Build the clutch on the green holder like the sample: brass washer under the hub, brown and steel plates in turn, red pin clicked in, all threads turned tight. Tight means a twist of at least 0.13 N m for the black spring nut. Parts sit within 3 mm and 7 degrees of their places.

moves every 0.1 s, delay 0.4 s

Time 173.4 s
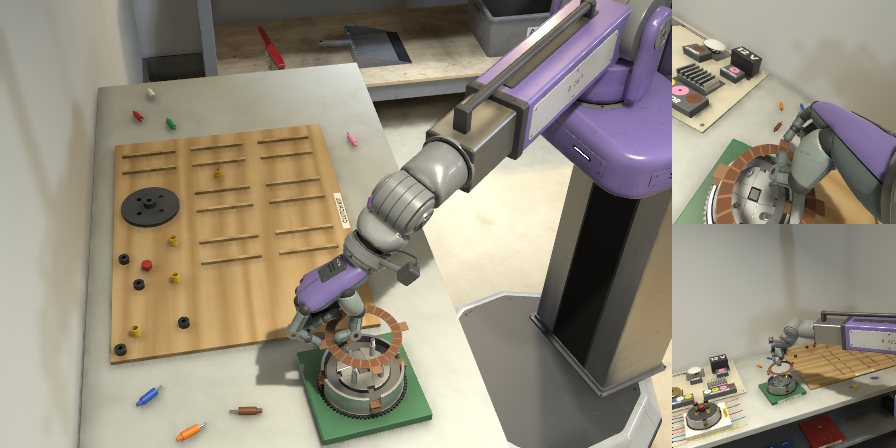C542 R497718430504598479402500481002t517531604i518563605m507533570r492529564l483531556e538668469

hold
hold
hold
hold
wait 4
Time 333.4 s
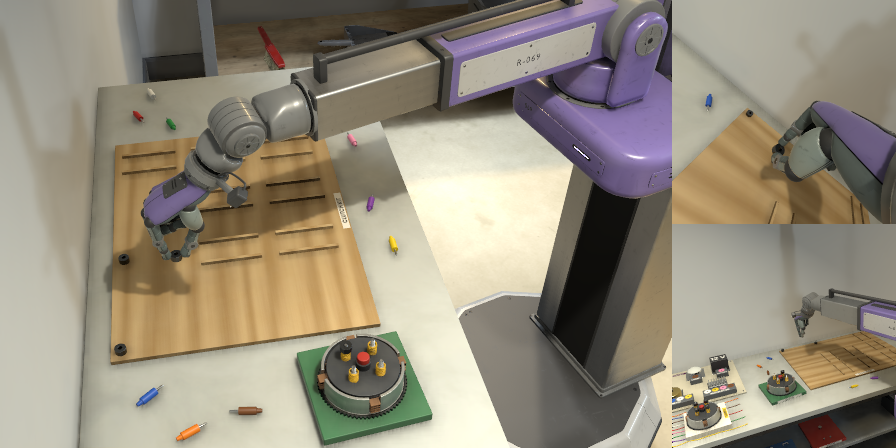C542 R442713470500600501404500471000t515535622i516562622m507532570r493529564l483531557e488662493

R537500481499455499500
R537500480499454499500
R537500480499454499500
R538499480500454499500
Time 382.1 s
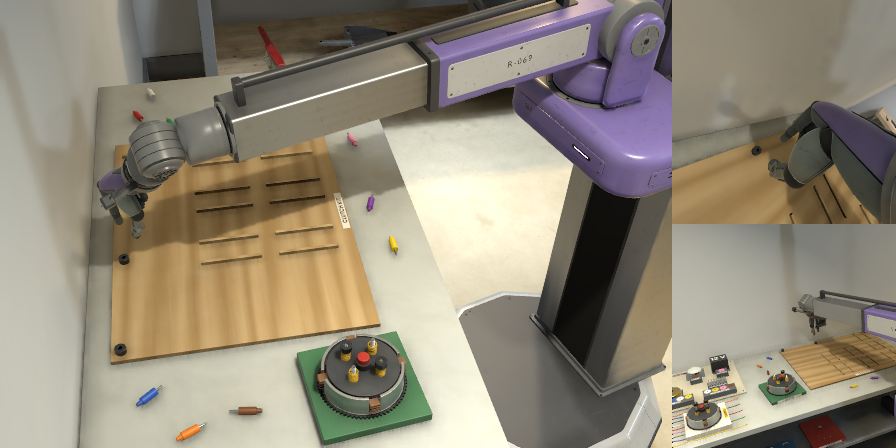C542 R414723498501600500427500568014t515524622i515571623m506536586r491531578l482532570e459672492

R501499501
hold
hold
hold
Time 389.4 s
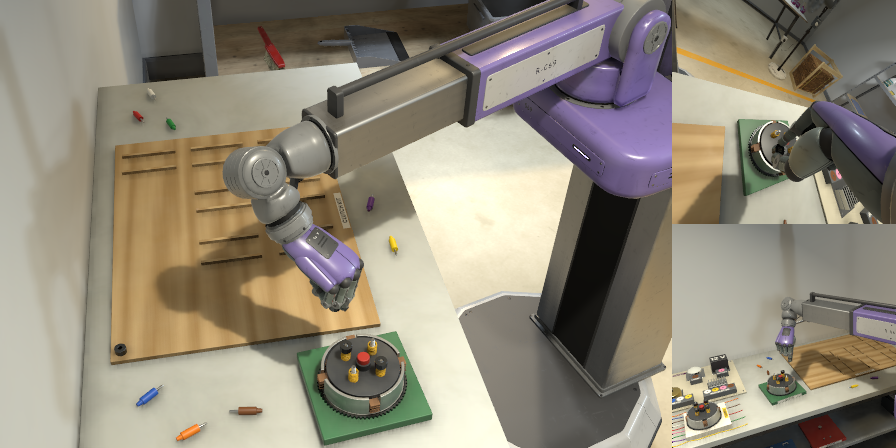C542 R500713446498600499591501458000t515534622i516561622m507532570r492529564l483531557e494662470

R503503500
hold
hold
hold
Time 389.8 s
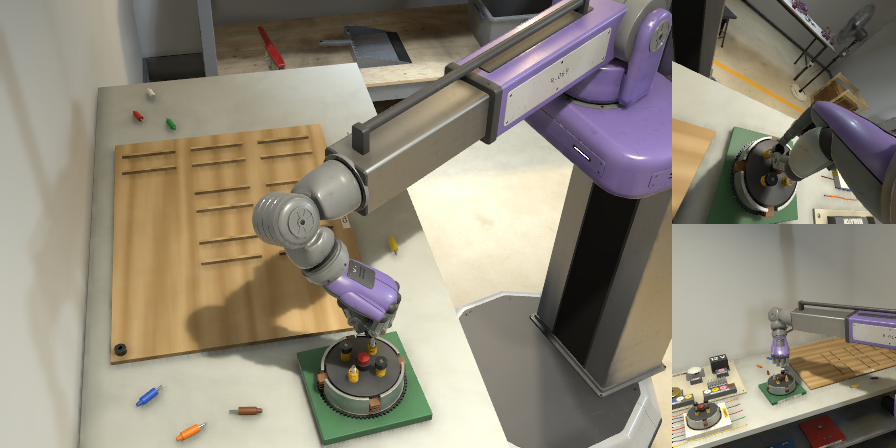C542 R512718439499600500599501487000t515535622i516562622m507532570r492529564l483531557e503667456

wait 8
R500499502
hold
hold
hold
R500500502
R500503501
R500505501
R501505501
R501505502
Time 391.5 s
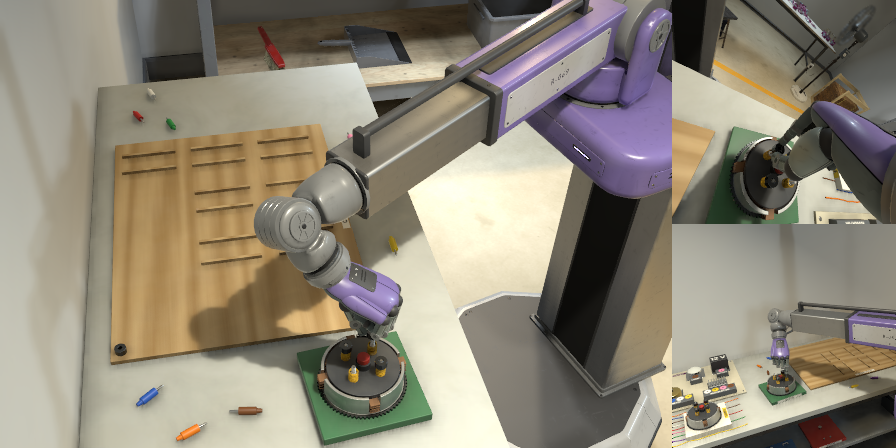C542 R513719439500600500599500487000t515535622i516562622m507532570r492529564l483531557e503668456

R501505502
R500504502
Rt501508497i502491498
R500499501
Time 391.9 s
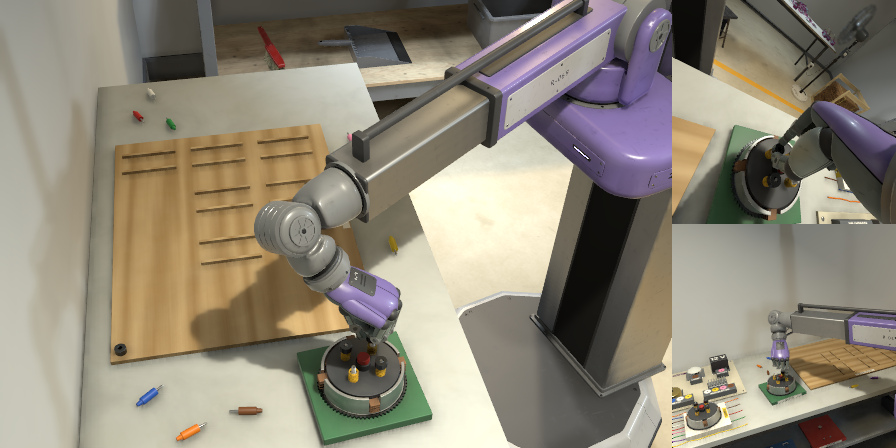C542 R513721439500600500599500487000t515535622i516562622m507532570r492529564l483531557e503669456

hold
hold
hold
hold
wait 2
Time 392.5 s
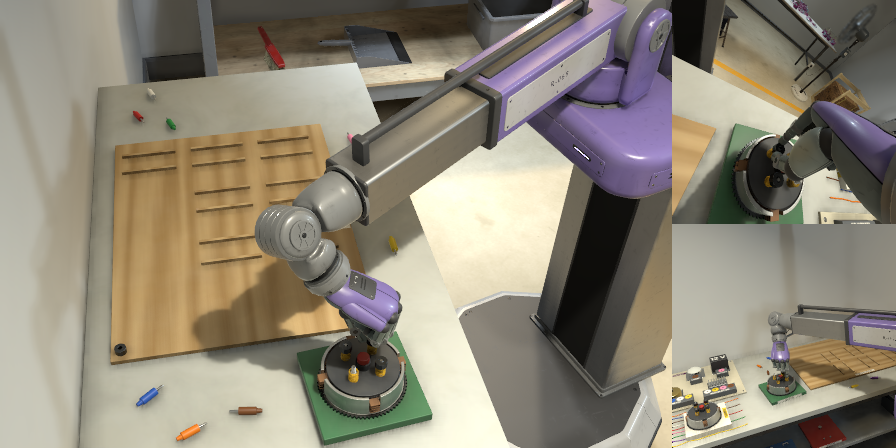C542 R513723439500600500599500487000t515536622i517563622m507532570r492529564l483531557e503671456

R500499502500502500500t501512496i501485496m500500501l501500501
R500499502500506500500t502516494i502481495
R500499502499513500500
R500499501499522500500
R500500501500538500500m500500499
R500500501500552500500t503517493
R500501502500561501500
R500501502499563501500
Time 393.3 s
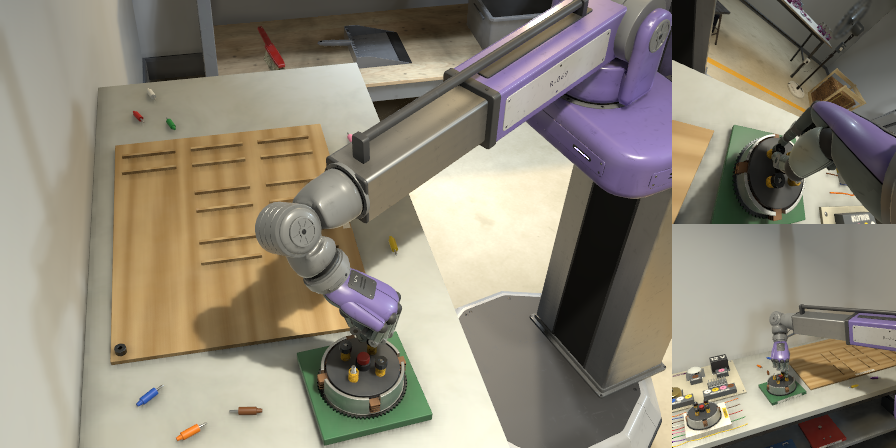C542 R513723439500600500598500479000t515536622i516561622m507532571r492529564l483531557e504671458

R500501501499563501500
R500501501499563501500
R500502501500564501500
R500501502499564501500
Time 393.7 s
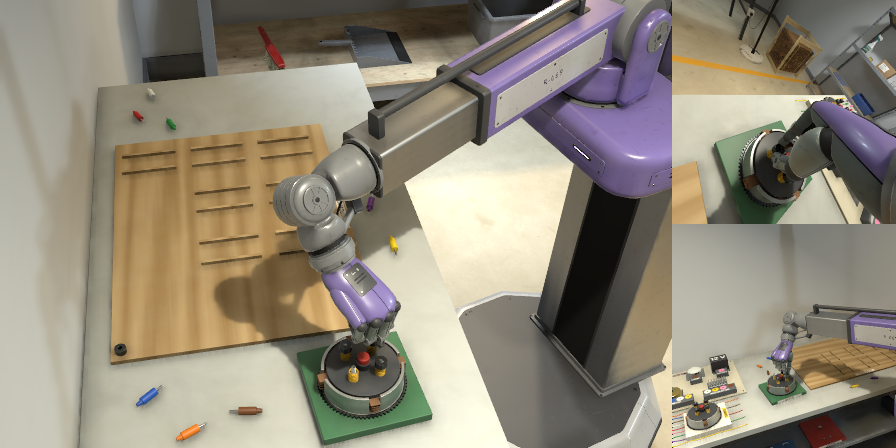C542 R513723439500600501568501427000t515535622i516561622m507532570r492529564l483531557e511671472

R500501501499561501500
R500501501499559501500
R500501501500558501500
R500501501500559502500
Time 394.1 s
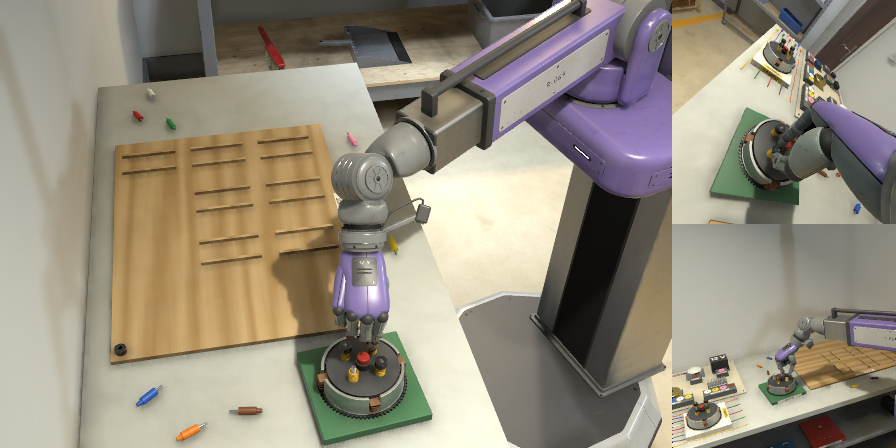C542 R513723439501600502490502401000t515534622i516560622m507532570r492529564l483531557e530670483

R500500500501561502500
R500500500501563501500
R500500500501563501500
R500500501501563501500
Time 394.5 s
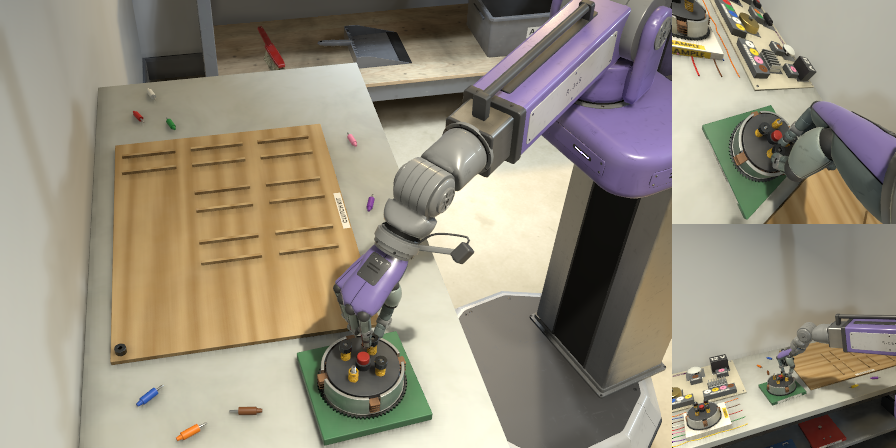C542 R513723439502600500422502438000t515534622i516560622m507532570r492529564l483531557e548670478

R500500501501564501500
R499500500501563500500
R499500500501564500500t504519493i502486496
R500500500501563499500
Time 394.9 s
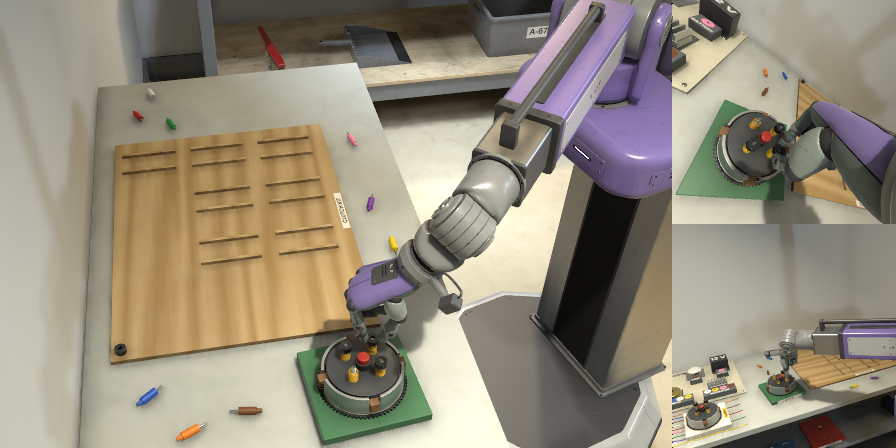C542 R513723439501600500400501506000t515534622i516560622m507532570r492529564l483531557e554671460

R500500500501546500500
R499500500501523499500
hold
hold
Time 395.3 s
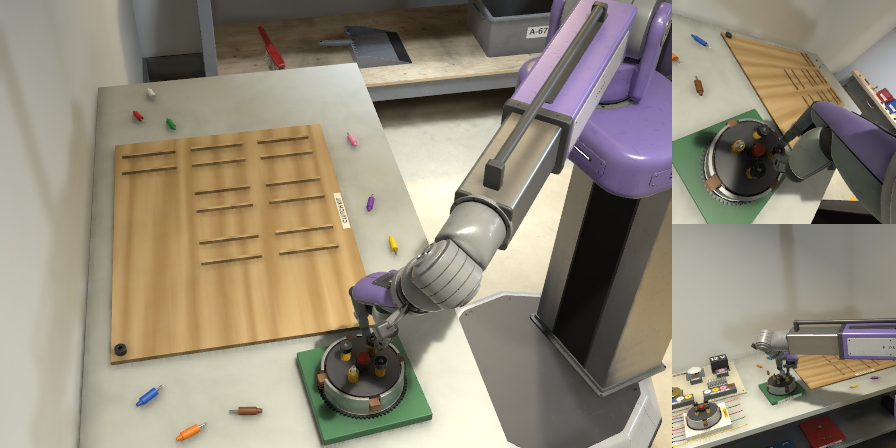C542 R513723439500600499447501585000t513534622i516559622m507532570r492529564l483531557e544671440

R500500500500499500500t506517494i502487496
R501500501500495500500t503508498i501494499r500500499l501500500
R501499501500487500500t500499500i500499500r500500499l499500500
R501498501500477500500i500499500r499500500l500500501
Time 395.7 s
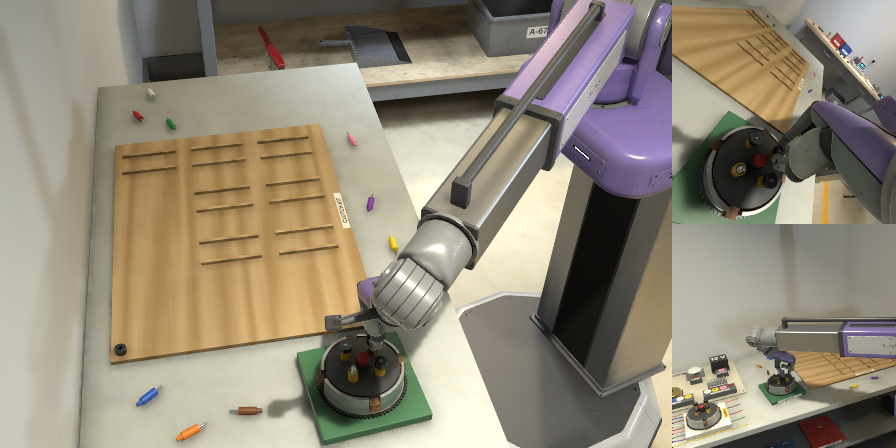C542 R513723439500600500485500599000t513534622i516559622m507532570r492529564l483531557e534671434

R500498500500461500500t499499500i500501500r499500500l500500501
R501497501500447500500r500500501l501500500
R501497501500438500500t500498499i500501500r501500500
R501498501499435501500t500495499i499505500m500500503r500500502l500500502
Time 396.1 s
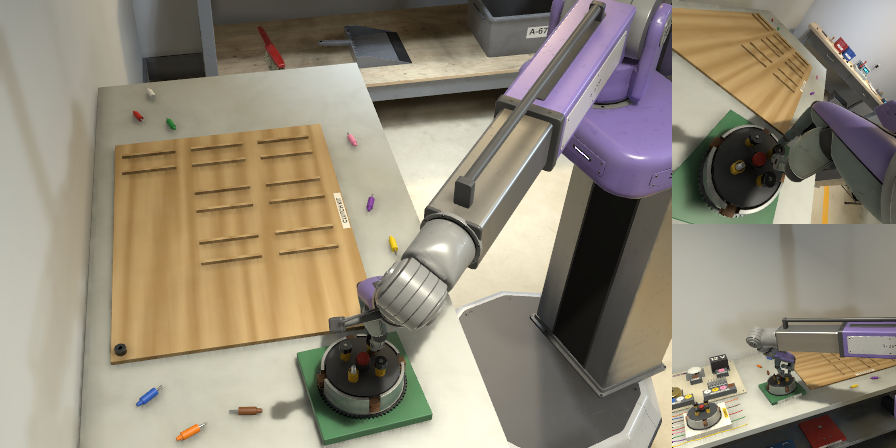C542 R513723439500600500481500598000t514533622i516561622m507532570r492529564l483531556e536671434

R501499501499436501500t501494500i499508501r500500503l500500506
R501499502499435500500t501496500i499506500m500502510r499501509l500501510
R501499502499435500500m500501507l500500505
R500498502498436500500m500501508r499501506l500500506
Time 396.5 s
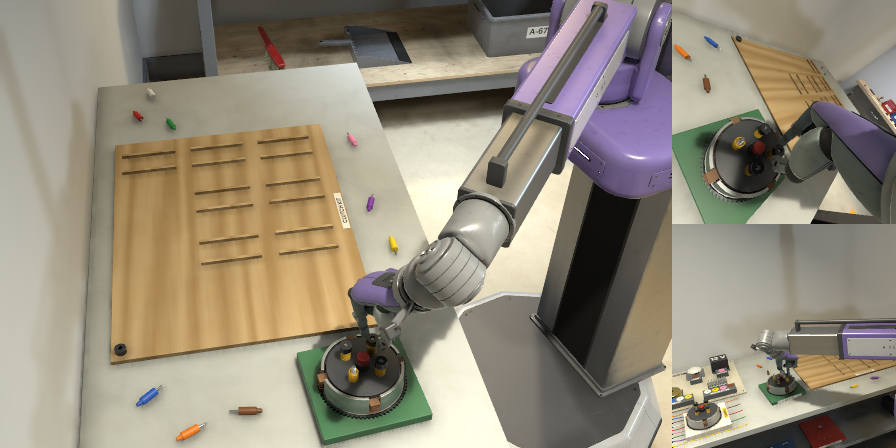C542 R513723439501600501424501565001t514531622i516562622m507532570r492529565l483531557e549670445

R500498501498438500500m499501506r500501503l500501506
R499498501498440500500r500501503
R499499501498441500500m500501503r500501502l500501502
R499499501498442500500i500499500m500501502l500501502
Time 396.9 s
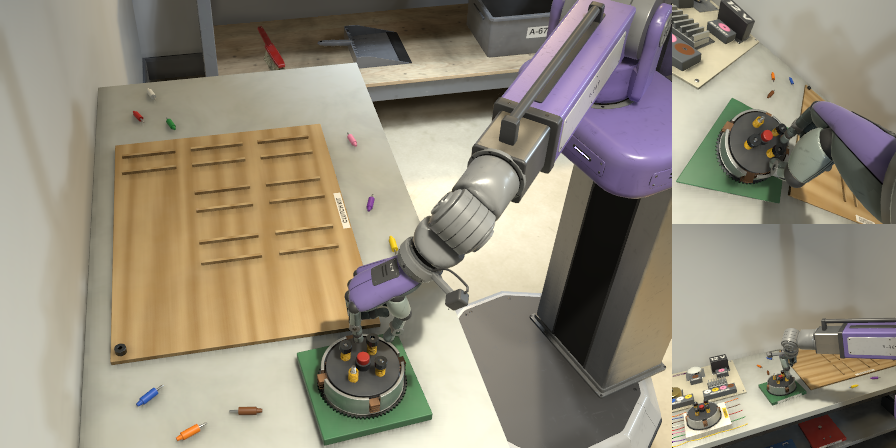C542 R514723439501600502401502484010t514526622i515569623m507533578r492530573l482531564e553670467

R499499501498440499500m500501502
R499498501499437499500m500501502
R499498501499436499500m500502502
R500498500499436499500m500501501
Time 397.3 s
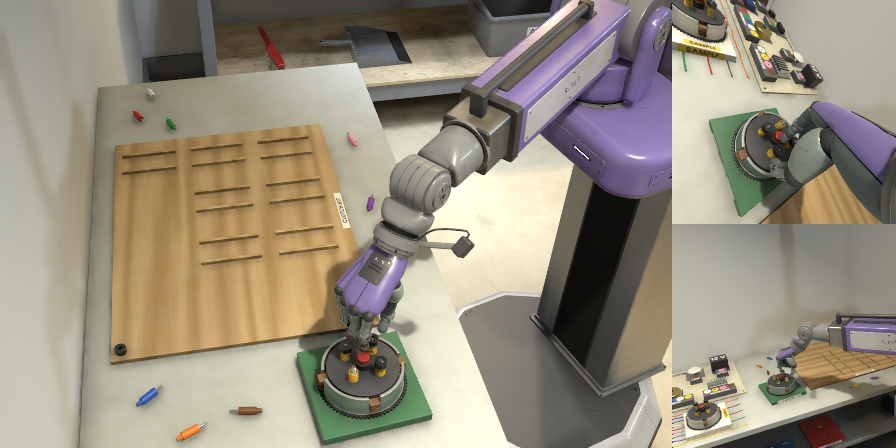C542 R514723439500600502443502418011t515526622i515569622m506534584r492531577l482532569e543670482

R500499500499435498500
R500499500500435498500
R500499501501436498500
R500500501501438499500
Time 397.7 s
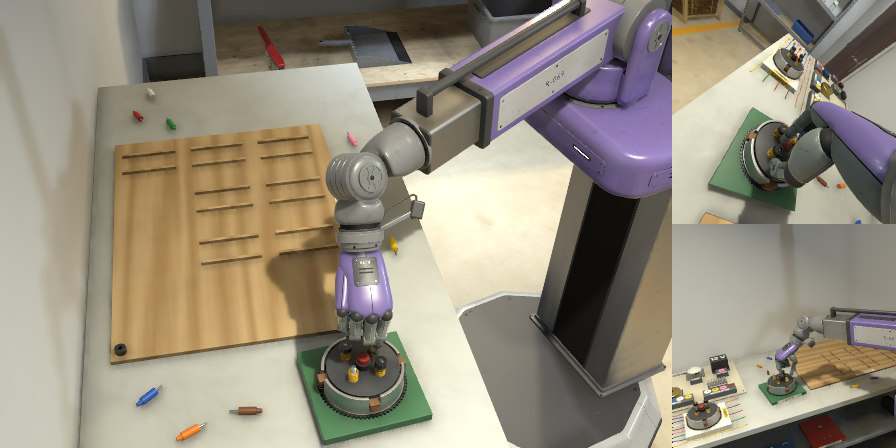C542 R513723439498600501522502403011t515526622i515569622m507536586r491531578l482532570e523670481

R500501501501452499500
R500500501501473499500
hold
R500498501500498499500
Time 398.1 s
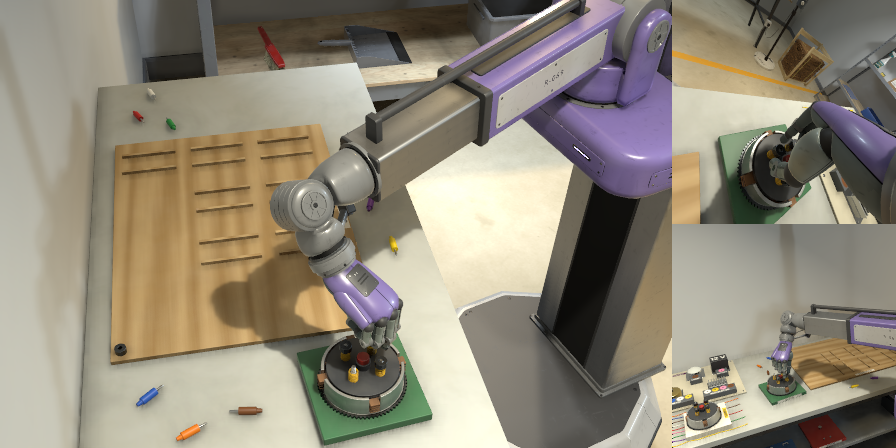C542 R513723439499600500589501454011t515526622i515568622m506536587r491531578l482532570e507671465

hold
hold
hold
R501499501t500502500i500502500
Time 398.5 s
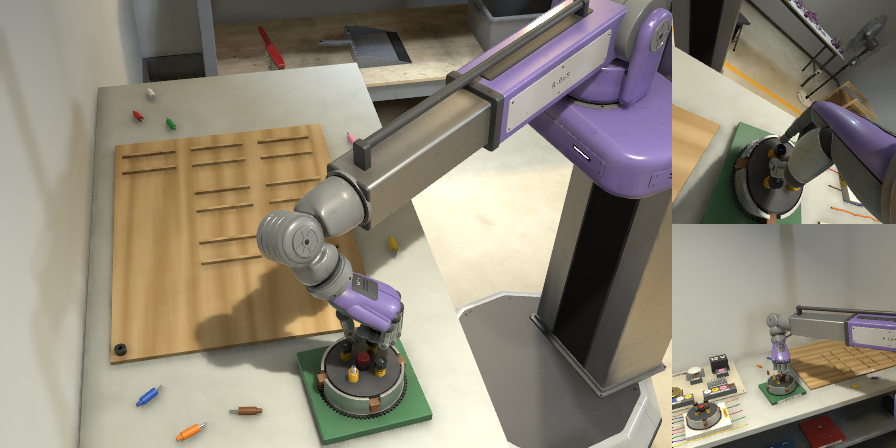C542 R513724439499600500600501496011t515526622i515568622m506536587r491531578l482532570e504671454

R501499500501500500500t500504500i500500501
Rt500504500
R500499501500501500500t500504500i500498500
Rt500504500i500495499
R501499501500502500500i500495499
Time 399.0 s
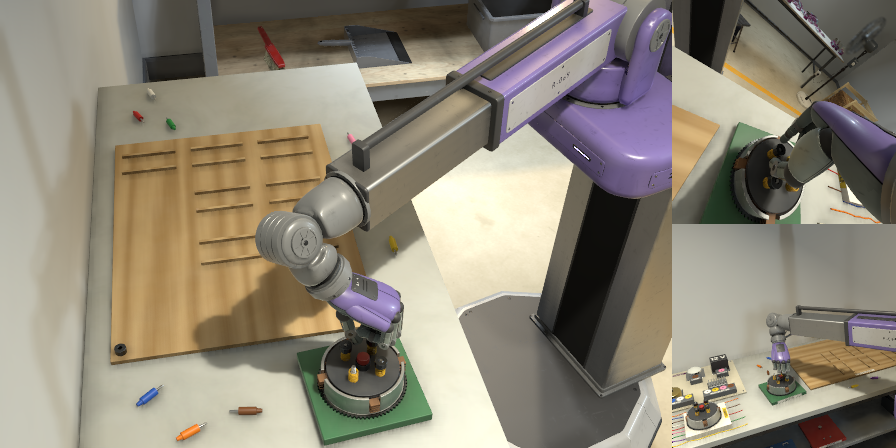C542 R513724439500600500600500497011t515527622i515569622m506536587r491531578l482532570e504671454

R501499501t500504500i500498500
R501499501500502501500t500499500i500501500
R500499502500504501500i500501500
R500499501500508500500i500497500
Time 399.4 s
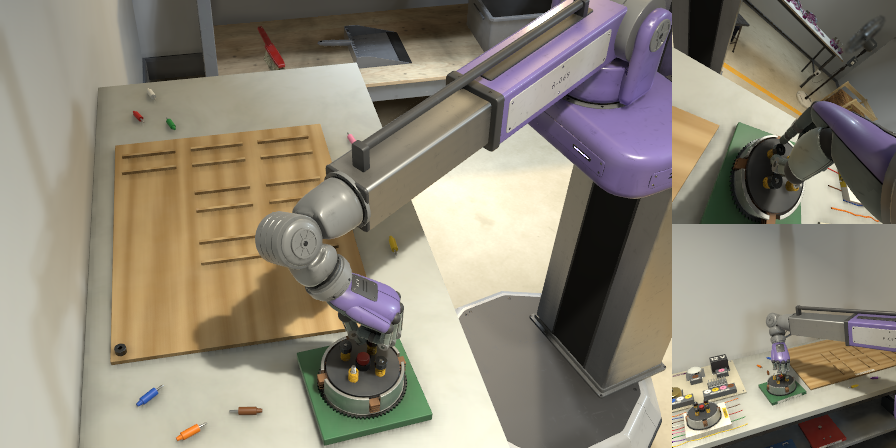C542 R513724439500600500600500496004t515532622i515566622m506536587r491531578l482532570e503672454

R500499501500515500500i500497500
R501499501499523500500i500499500
R501499502499539500500i500498500
R500499502499553500500i501496499
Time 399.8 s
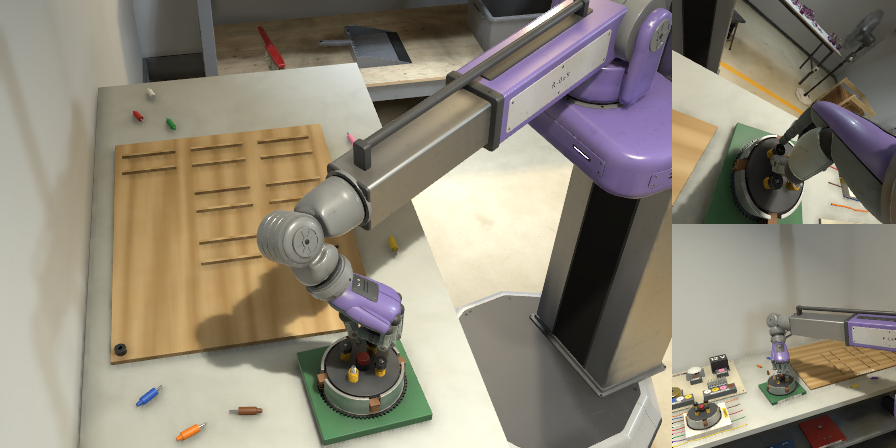C542 R513724439499600501600501491005t514531622i515565623m506536587r491531578l482532570e504671454

R500499502500562500500i501495499
R500499502500563500500i499500500
R501499502499563501500t501507498i500495499m500500499r500500499l501500500
R501499502499564501500t502514496i502488497m500498496r500499496l501499497
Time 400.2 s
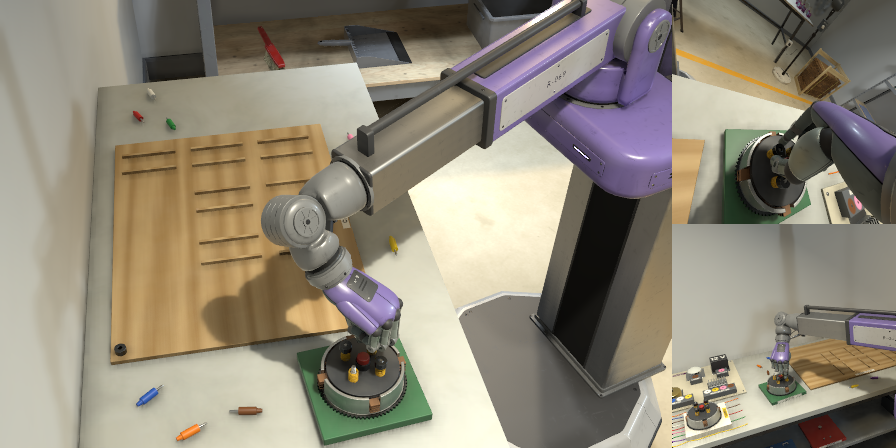C542 R513724438500600501589500454004t514531622i516562622m506536587r491531578l482532570e505671462

R501498502499564501500t502518494i503483495l502499496
R500498501500564501500t503516494m500498496r500499496
R501499501500561502500t504517494i503482494m500498496r500499496l502499496
R501499501500559502500m500498496r500499496l501499496
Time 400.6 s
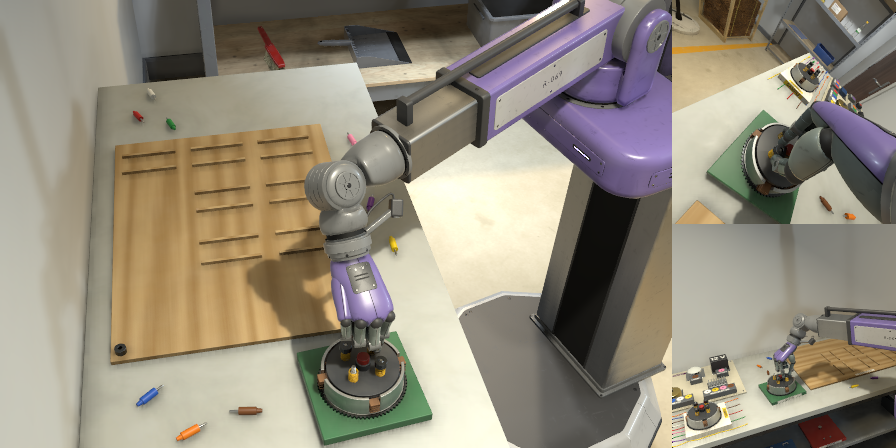C542 R513724439501600502534501406002t515531622i516561622m506536587r491531578l482532570e519671479

R501498501499558502500m500499496r500499496l501499496
R501498501500558501500m500499496r500499496l501499496
R501498501500559501500m500499496r500499496l501500497
R500498500501561501500t505516494m500499496r500499496
